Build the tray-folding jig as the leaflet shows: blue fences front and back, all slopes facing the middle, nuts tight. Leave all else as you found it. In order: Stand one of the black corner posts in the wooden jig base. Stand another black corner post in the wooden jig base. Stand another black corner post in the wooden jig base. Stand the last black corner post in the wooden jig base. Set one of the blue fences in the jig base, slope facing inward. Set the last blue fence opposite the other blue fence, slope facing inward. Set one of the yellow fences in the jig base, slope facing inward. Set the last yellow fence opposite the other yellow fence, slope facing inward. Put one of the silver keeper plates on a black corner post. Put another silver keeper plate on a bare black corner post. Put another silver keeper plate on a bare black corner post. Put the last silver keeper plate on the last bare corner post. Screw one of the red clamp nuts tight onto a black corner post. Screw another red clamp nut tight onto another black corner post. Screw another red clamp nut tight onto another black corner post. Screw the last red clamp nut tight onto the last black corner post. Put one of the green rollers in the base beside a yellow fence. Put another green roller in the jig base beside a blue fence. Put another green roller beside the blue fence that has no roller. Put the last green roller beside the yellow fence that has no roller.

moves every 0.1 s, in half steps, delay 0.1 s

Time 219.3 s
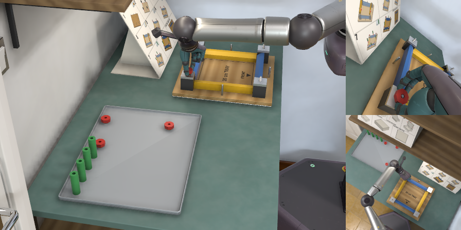C535 R513716628499600501538500593023t513528624i525566625m506567625r490543556l478542551e592657581

R504496501498558499500
hold
Rt503517495i498492497m500492497
Rt503516495
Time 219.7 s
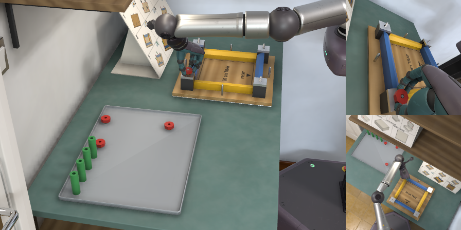C535 R513716628500600501574499568023t514528624i524565625m506567625r490543556l478542551e582657594

hold
R503496499498498499500t501510498i499495499m500495499
R503494499t500502500i500499500m500499500
R502492501500488500500t499498500i500501500m500502500
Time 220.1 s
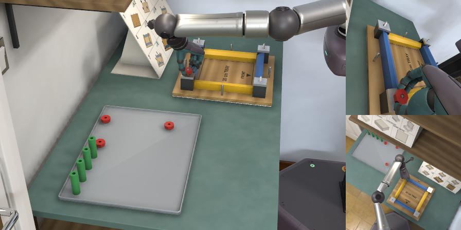C535 R513716628500600501574499567023t515528624i524566625m506567625r490543556l478542551e582657594

R502494501500466500500t499496500i500503500m500504500
R503494499500438500500t500493500i500506500m500507500r500499501l500499501
R504498499500408500500i500507500m500506500r500499502e573498407
R504498501500386500500i500504500m500503500r500498506l501498505
